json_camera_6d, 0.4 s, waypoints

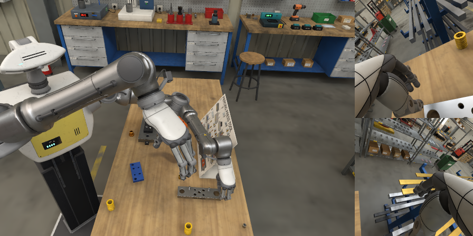R -9 97 609, -4 78 63, 69 48 -55, 104, tips 9 -10 133, 25 112 135, 7 113 135, -11 113 131. L 202 348 1097, -4 78 62, -25 -61 75, 25, tips 15 -30 134, 26 -71 135, 6 -71 136, -11 -44 71. Base. Camera 1031, 3 -78 -63
{"right": {"position": [-0.009, 0.097, 0.609], "rotation": [0.727, -0.410, 0.551, 0.686, 0.477, -0.549], "gripper": 0.104, "thumb": [0.009, -0.010, 0.133], "index": [0.025, 0.112, 0.135], "middle": [0.007, 0.113, 0.135], "ring": [-0.011, 0.113, 0.131]}, "left": {"position": [0.202, 0.348, 1.097], "rotation": [-0.966, 0.125, -0.225, -0.254, -0.609, 0.751], "gripper": 0.025, "thumb": [0.015, -0.030, 0.134], "index": [0.026, -0.071, 0.135], "middle": [0.006, -0.071, 0.136], "ring": [-0.011, -0.044, 0.071]}, "base": [0.000, 0.000, 0.000]}

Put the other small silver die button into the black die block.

{"right": {"position": [-0.009, 0.097, 0.609], "rotation": [0.726, -0.411, 0.551, 0.686, 0.476, -0.550], "gripper": 0.104, "thumb": [0.009, -0.010, 0.133], "index": [0.025, 0.112, 0.135], "middle": [0.007, 0.113, 0.135], "ring": [-0.011, 0.113, 0.131]}, "left": {"position": [0.260, 0.403, 1.049], "rotation": [-0.752, 0.394, -0.528, -0.658, -0.491, 0.571], "gripper": 0.025, "thumb": [0.015, -0.029, 0.134], "index": [0.026, -0.071, 0.135], "middle": [0.006, -0.071, 0.135], "ring": [-0.011, -0.044, 0.071]}, "base": [0.000, 0.000, 0.000]}
